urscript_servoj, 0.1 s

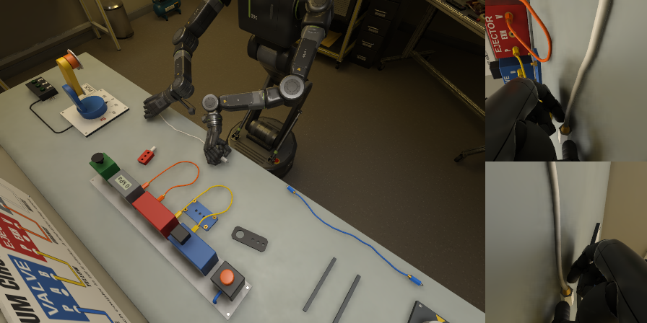R joints 53 15 -67 70 -6 -91 30, 592 -220 2, -1 -77 -63, 100 1 -2, 13, tips 17 27 106, 17 67 108, 6 43 74, -10 40 66, -22 39 60. L joints 58 18 -77 71 2 -92 36, 588 226 2, -2 77 -64, -100 -1 2, 13, tips 17 -27 106, 17 -66 107, 6 -43 75, -10 -40 66, -21 -40 59. Torso joints 329. Base. Camera 962 642 796, -43 -37 -82, -64 77 -1
servoj([0.9305, 0.2681, -1.1665, 1.2135, -0.1065, -1.5922, 0.5175]) # right
rq_move(220) # right
set_thumb([0.017, 0.027, 0.106]) # right
set_index([0.017, 0.067, 0.108]) # right
set_middle([0.006, 0.043, 0.074]) # right
set_ring([-0.010, 0.040, 0.066]) # right
set_little([-0.022, 0.039, 0.060]) # right
servoj([1.0189, 0.3117, -1.3359, 1.2310, 0.0344, -1.6141, 0.6332]) # left
rq_move(220) # left
set_thumb([0.017, -0.027, 0.106]) # left
set_index([0.017, -0.066, 0.107]) # left
set_middle([0.006, -0.043, 0.075]) # left
set_ring([-0.010, -0.040, 0.066]) # left
set_little([-0.021, -0.040, 0.059]) # left
set_torso([0.329])
set_base([0.000, 0.000, 0.0000])

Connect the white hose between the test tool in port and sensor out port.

servoj([0.9258, 0.2612, -1.1683, 1.1894, -0.1057, -1.5728, 0.5221]) # right
set_thumb([0.018, 0.027, 0.106]) # right
set_index([0.018, 0.066, 0.107]) # right
set_middle([0.006, 0.043, 0.075]) # right
set_little([-0.021, 0.039, 0.060]) # right
servoj([1.0131, 0.2990, -1.3396, 1.2033, 0.0325, -1.5979, 0.6374]) # left
set_thumb([0.017, -0.026, 0.106]) # left
set_index([0.017, -0.067, 0.108]) # left
set_middle([0.006, -0.044, 0.074]) # left
set_little([-0.021, -0.039, 0.060]) # left
set_base([0.000, 0.000, 0.0002])
